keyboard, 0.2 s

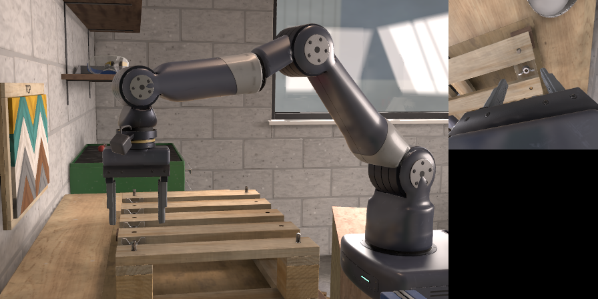R -150 227 865, -1 100 0, -99 -1 -17, 72. Base. Camera 403, 0 13 99, 100 -1 0

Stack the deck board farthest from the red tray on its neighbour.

> d25 r2 s5 e15
